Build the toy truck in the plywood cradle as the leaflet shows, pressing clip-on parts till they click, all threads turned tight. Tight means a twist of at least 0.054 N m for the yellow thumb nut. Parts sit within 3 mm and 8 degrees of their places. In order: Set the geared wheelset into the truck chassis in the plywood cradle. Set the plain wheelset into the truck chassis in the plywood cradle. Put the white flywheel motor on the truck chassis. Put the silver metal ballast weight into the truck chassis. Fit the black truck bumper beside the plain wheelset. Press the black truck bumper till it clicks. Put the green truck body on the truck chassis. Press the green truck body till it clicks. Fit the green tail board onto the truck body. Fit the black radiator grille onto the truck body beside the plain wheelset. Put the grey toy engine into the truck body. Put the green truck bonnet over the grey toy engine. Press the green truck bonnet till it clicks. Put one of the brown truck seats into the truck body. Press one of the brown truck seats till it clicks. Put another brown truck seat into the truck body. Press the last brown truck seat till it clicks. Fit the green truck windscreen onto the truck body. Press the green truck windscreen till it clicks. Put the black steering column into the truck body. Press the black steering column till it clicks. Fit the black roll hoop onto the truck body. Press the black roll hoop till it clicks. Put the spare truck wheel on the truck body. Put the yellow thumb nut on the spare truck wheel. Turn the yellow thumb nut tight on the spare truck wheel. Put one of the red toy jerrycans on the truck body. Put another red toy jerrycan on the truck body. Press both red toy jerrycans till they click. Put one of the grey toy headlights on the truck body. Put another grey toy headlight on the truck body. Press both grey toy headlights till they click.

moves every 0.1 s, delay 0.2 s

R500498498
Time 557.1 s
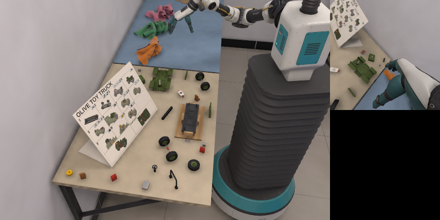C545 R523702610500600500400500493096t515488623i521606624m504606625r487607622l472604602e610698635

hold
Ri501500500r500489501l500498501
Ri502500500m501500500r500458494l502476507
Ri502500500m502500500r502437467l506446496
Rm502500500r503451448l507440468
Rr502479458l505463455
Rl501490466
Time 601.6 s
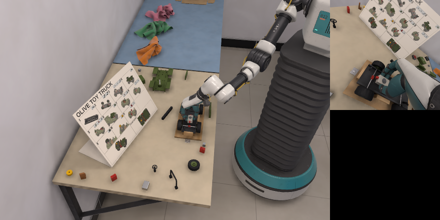C545 R529758499507599491403509521019t514528624i524562625m506562625r490542556l478541551e614707547

R501503501499501499500
R500502501
R500500502
R500498502500500501500
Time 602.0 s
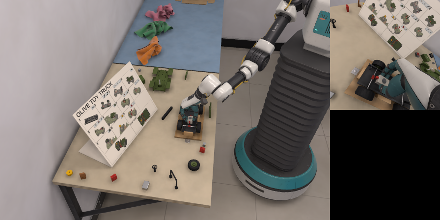C545 R529760500510599488403513522019t514528624i524562625m506562625r490542556l478541551e613707548

R501499503501500502500
R502500501503500504500
R503500499506499506500
R503501498507499507500
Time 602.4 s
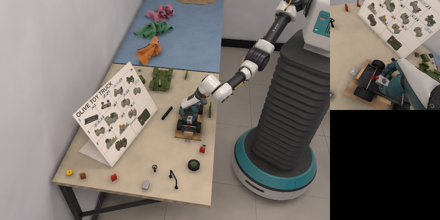C545 R528760500509599488403512522019t514528624i524562625m506562625r490542556l478541551e614708548

R503501498507500506500
R503500498
R502499498502500502500
hold
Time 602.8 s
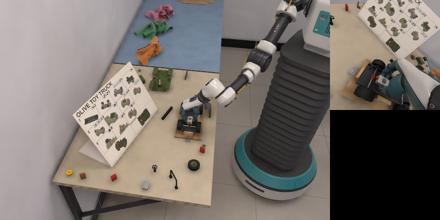C545 R529761500501600497402502522019t514528624i524561625m506562625r490542556l478541551e616707546

hold
Rt503517495i498491498r500501500
hold
hold
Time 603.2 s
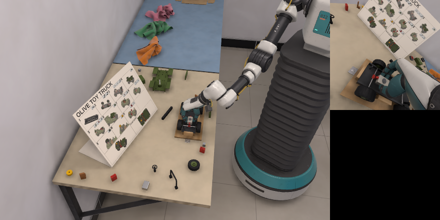C545 R529761500500600499402500522019t514528624i524562625m506562625r490542556l478541551e616707545

Rt501509498i499495499m500496499
Rt499500500i500500499m500499500r500499500
Rt500498500i500502499m500502500
Rt500496500i500504500m500504500
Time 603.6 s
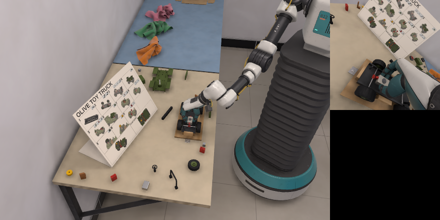C545 R529761499500600499402500522020t515528624i524562626m506562625r490543556l478541551e616707545

Rm500504500
hold
Rt500501500m500504501
R501499501
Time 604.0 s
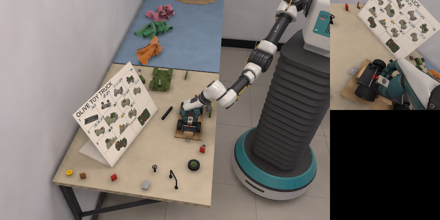C545 R529761499500600499402500522026t514524624i524566626m506564625r490542556l478541551e616707545

R501495501m500504501
R501488501m500505501
R501481500
R502479500i500503500r500499502l501498502
R502483500r500499506l501498505
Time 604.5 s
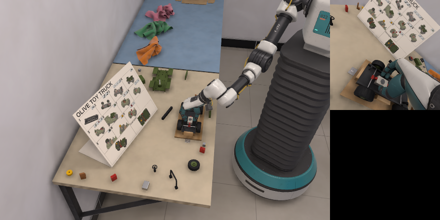C545 R529759500500600499402500522028t515525624i524566626m506569625r490542556l478541551e616707545

Rl500498505
Rm500499500
Rr500500502l500500502
Rr500500502l501500502
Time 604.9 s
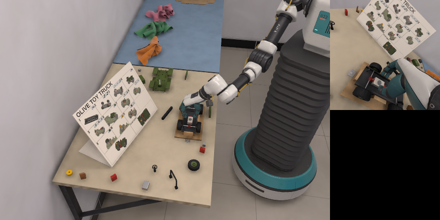C545 R529754500500600499402500522030t515525624i524569626m506569626r490541562l478539556e617708545

R501496501t500496500i500504500m500505500r500500502
R502490509500501500500r500500502l500500502
R502483518500503500500r500500502
R501479522500504500500l500500501
R501480520501503500500
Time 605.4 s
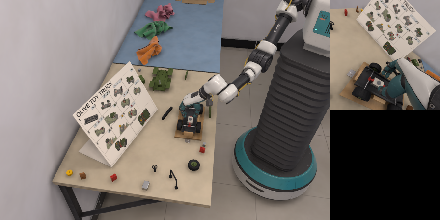C545 R529753501500600499403500522035t514522624i524572626m506572626r490541564l479539558e617708546

R501487513
hold
hold
hold
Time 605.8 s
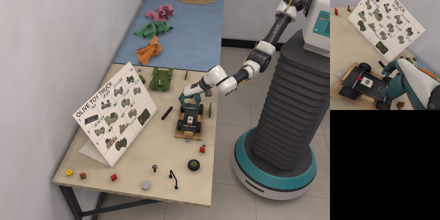C545 R529746508500600499404500526037t514521624i524573626m506574626r490541566l478539559e617711550

hold
hold
B502500500
B506501500
B512503500
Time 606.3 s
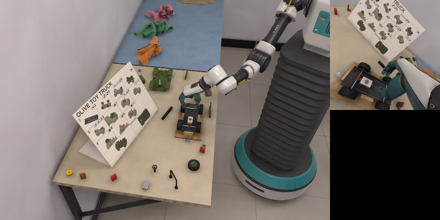C545 R529746509500600500404500526037t514521624i524573626m506574626r490541566l478539559e617711551

B517504500
B521505500
B525506500
B529507500
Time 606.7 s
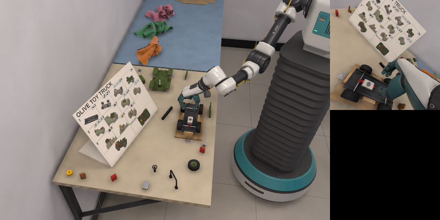C545 R527746504500600500404500526037t514521624i524573626m506574626r490541566l478539559e613711544

B533508500
B537509500
B540509500
B543509500
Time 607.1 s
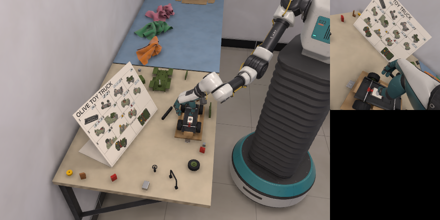C545 R521746494500600500404500526037t514521624i524573626m506574626r490541566l478539559e609711536

B545510500
B547511500
B549512501
B550512501
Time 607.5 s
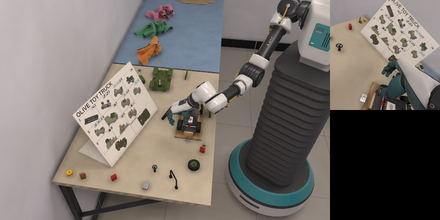C545 R511746476500600500404500526037t514521624i524573626m506574626r490541566l478539559e597711515

B551512500
B552512500
B551512500
B550511500
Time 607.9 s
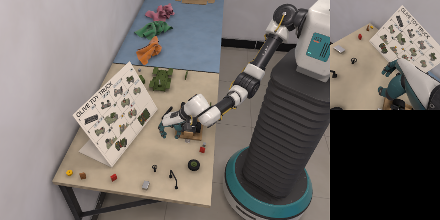C545 R502746459500600500404500526037t514521624i524573626m506574626r490541566l478539559e590711501

B550511500
B548511500
B546511500
B544510500
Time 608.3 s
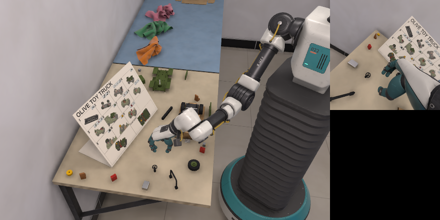C545 R492746440500600500403500526037t514521624i524573626m506574626r490541566l478539559e579711482

B539509500
B537508500
B533508500
B530507500
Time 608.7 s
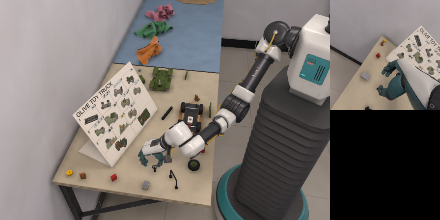C545 R482746421500600500404500526037t514521624i524573626m506574626r490541566l478539559e569711462

B525506500
B520505500
B516504500
B511502500
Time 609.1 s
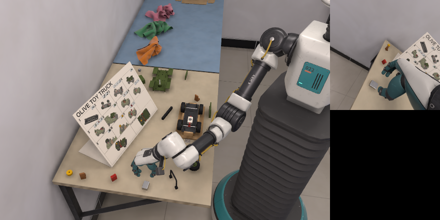C545 R476746410500600500404500526037t514521624i524573626m506574626r490541566l478539559e563711452

B507501500
hold
hold
hold
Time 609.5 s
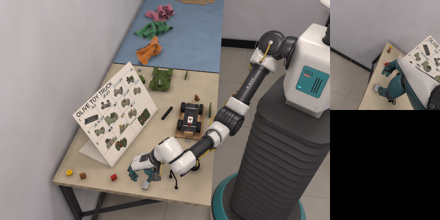C545 R474746407500600500403500526037t514521624i524573626m506574626r490541566l478539559e562711449

R503505504
R503513509500501500500
R504521515500502500500
R505523517500503500500
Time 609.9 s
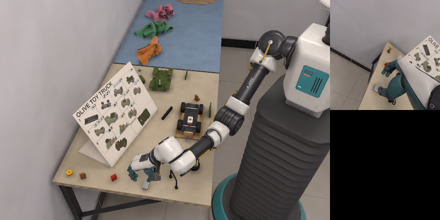C545 R474747407500600500403500526037t514521624i524573626m506574626r490541566l478539559e562712450

R505521516
R504515512500502500500
R503508507
hold
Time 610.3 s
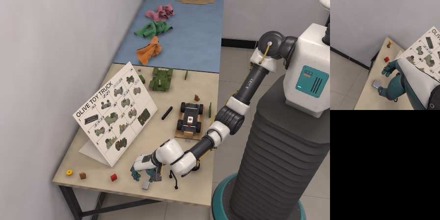C545 R476756414500600500404500529037t514521624i524573626m506574626r490541566l478539559e564716455

hold
hold
hold
R501505500
R501512500500499501500
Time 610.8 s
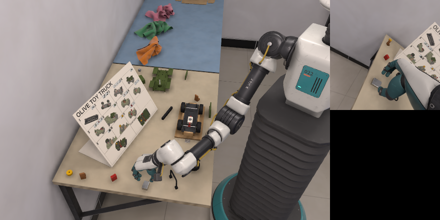C545 R476758415500600500405500530037t514521624i524573626m506574626r490541566l478539559e565717456

R501519500
R501520500501498500500
R501518500
R501513500
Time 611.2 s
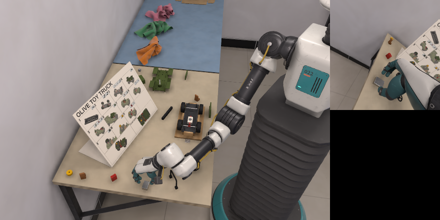C545 R476765415500600500404500529038t514521624i524573626m506574626r490541566l478539559e565718456

R501507501
hold
hold
R502498500t501505500i500493499m500494499
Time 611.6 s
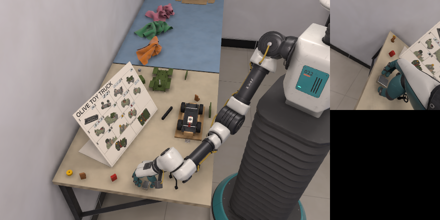C545 R476770415500600501404500528038t514521624i524573626m506574626r490541566l478539559e565717456

hold
Ri500494500m500495500
Rt500504500i500496500m500496500
Ri500496500m500496500
Rt500504500i500499500m500495500
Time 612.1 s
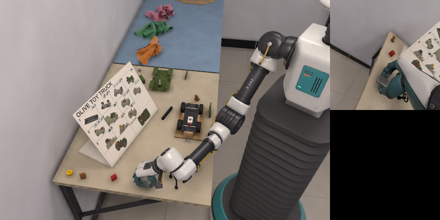C545 R476770415500600501404500528027t515525624i524566625m506568625r490541566l478539559e565718456

Rt500499500i500501500m500496500
Rt500501500i500499500m501500500
Rt500508498i499495499m500498499r500500499l501500499
Rt501515496i499492498m500495498r500500497l501500497
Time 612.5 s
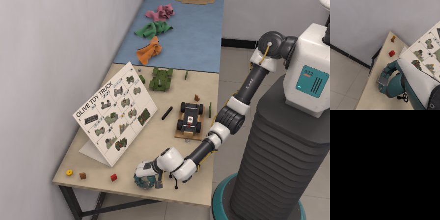C545 R476770415500600501404500528022t515527624i524565625m506564626r490541566l478539559e565718456

R501496500t501518495i499492498m499493497
R501487500r500500497l501500497
R501476500t502516495i499491497m500492496r500500497l501501497
R501470500m500492497
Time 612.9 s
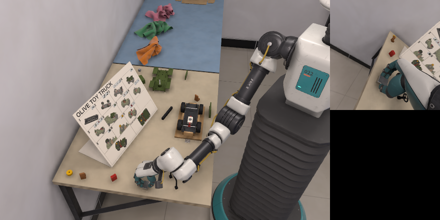C545 R476769415500600501404500528019t515529624i524563625m506564625r490540563l479539557e565718456

R501471500r500500497l500500498
R501480500l500500498
Rr500501497
hold
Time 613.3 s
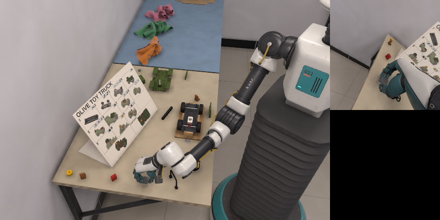C545 R476760415500600501404500528019t515529624i524563625m506563625r490540560l479540554e565718456

Rl500501499
hold
Rr499501499l500501499
hold
hold
R501498499
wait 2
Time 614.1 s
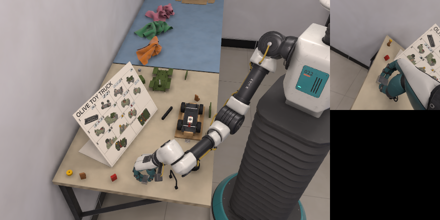C545 R476758415500600501404500528019t515529624i524563625m506563625r490542557l478541551e565717456

hold
R505491508500498501500
R509484516500495501500
R512476526499492501500
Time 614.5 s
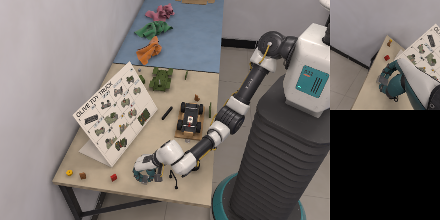C545 R476758415500600501404500528019t515529624i524563625m506563625r490542557l478541551e565717456

R514472529499490501500
R513474527500491501500t503516496r500501499l500501499
R511480520501493500500
R506489510501496500500
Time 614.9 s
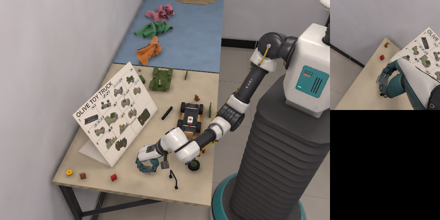C545 R481749425498600500401498517019t515529624i524563625m506563625r490542557l478541551e568724469

R503495503
hold
hold
B497500498
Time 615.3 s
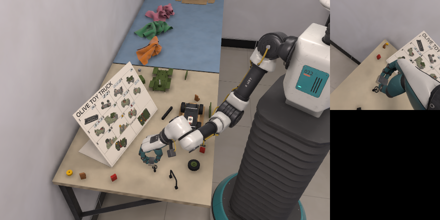C545 R483746429498600500401498512019t516529624i524563625m506563625r490543556l478542550e569725472

B487501491
B473502482
B460503473
B449504466
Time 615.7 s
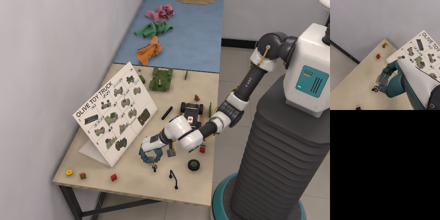C545 R483747431498600501401498513019t516529624i524563625m506563625r490543556l478542550e570725474

R503496502 B441506461
B438506459
R500499497500500500500 B437506457
B443505461
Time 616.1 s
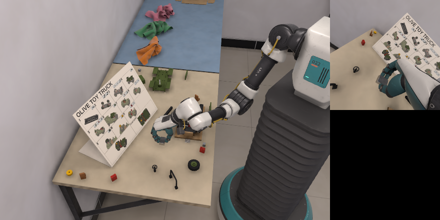C545 R499746465498600500403498524019t516529624i524563625m506563625r490543556l478542550e593725501

B450505466
B461503473
B474502482
B488501491
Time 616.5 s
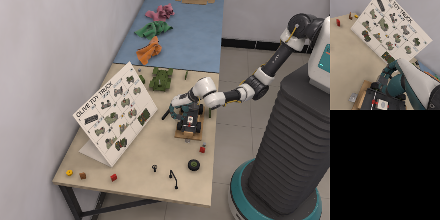C545 R516745493498600500406498533019t516529624i524563625m506563625r490543556l478542550e609725516

hold
hold
hold
hold
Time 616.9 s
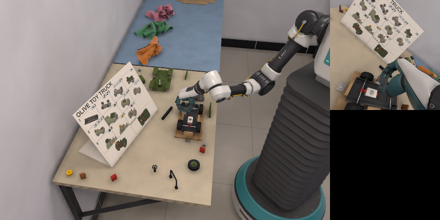C545 R522746502498600500407498536019t516529624i524563625m506563625r490543556l478542550e615725522

hold
R508499507500498501500
R512504512500495501500
R518509520500493500500
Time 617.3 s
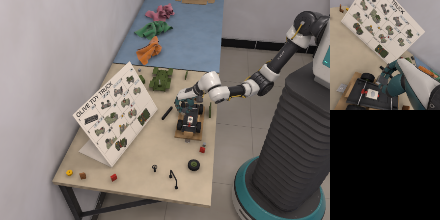C545 R522746501498600501407498536019t516529624i524563625m506563625r490543556l478542550e615725522

R521510525499491501500
R522512526499491501500
R518513521500492501500
R511514511500496500500
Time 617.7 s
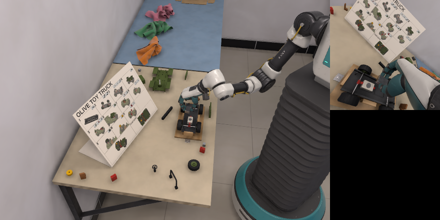C545 R529750510497600500404497526019t516529624i524563625m506563625r490543556l478542550e624728540

R505514503
R501509499
hold
Rt501517495
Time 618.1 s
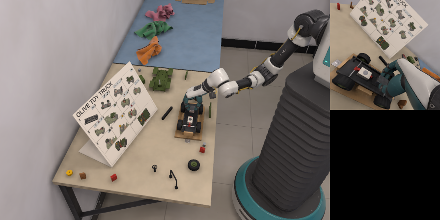C545 R533756514497600499402497521019t516529624i524563625m506563625r490543556l478542550e628729545

hold
hold
R500499500498499498500
R499500499497499496500
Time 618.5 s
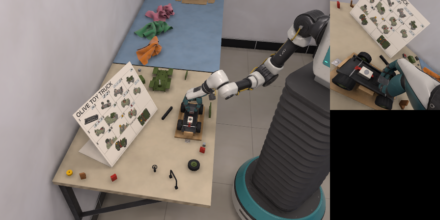C545 R533757514497600499402497521019t515529624i524563625m506563625r490543556l478542550e628729545

R499500500496499495500
R499501499495499495500
R499501500495499494500
R498500500495499494500
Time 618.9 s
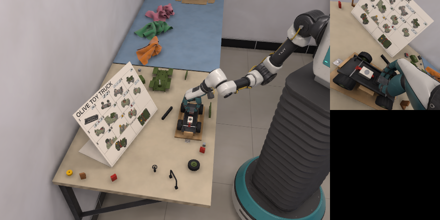C545 R532758514502600495402503520019t515529624i524563625m506563625r490543556l478542550e625727548

R498500500496499495500
R499501499496499496500
R500502499498499497500
R501503500
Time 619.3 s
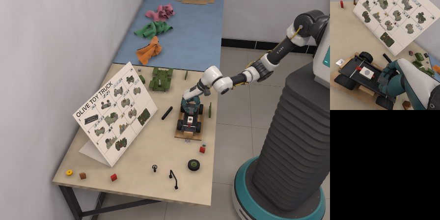C545 R532758514509599489402511518019t515529624i524563625m506563625r490543556l478542550e622726550

R501503500
R500501501
R500499502500500501500
R500500503501500502500
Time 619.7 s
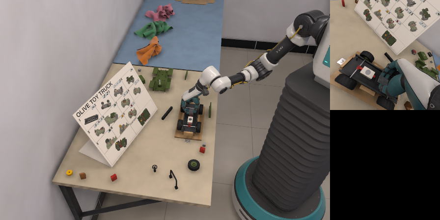C545 R531760514511599487402514517019t515529624i524563625m506563625r490543556l478542550e622725551

R500500501503500504500
R502501499506500505500
R502501498507500506500
R502501498507500506500
